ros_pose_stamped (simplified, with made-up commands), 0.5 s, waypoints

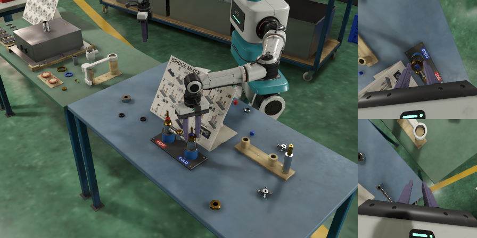R 582 -274 199, 0 0 -100, -30 -95 0, 32. L 492 534 124, 0 0 -100, 99 17 0, 39. Base. Camera 782 1753 1168, -15 -78 -61, -98 19 0
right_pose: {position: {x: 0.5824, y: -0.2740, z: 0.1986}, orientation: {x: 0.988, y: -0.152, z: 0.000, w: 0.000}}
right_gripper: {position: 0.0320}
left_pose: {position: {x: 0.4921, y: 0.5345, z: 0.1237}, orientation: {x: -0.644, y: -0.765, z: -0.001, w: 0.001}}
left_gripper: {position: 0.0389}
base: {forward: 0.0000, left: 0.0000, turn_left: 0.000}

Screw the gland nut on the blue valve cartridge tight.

left_pose: {position: {x: 0.4918, y: 0.5343, z: 0.1237}, orientation: {x: -0.925, y: -0.380, z: -0.001, w: 0.000}}
left_gripper: {position: 0.0289}
base: {forward: 0.0003, left: 0.0000, turn_left: 0.000}
